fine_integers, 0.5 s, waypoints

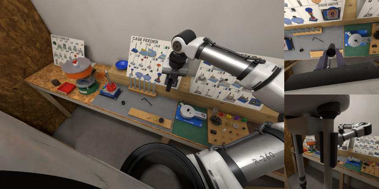R 683 40 288, 16 3 -99, 16 -99 -1, 26. Base. Camera 242 28 670, 60 24 -77, 37 -93 0
68292,3963,28830,-31013,-2442,-2561,2589,0,0,0

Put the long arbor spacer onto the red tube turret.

68275,4019,28845,-31014,-2444,-2571,2064,1185,9840,-17
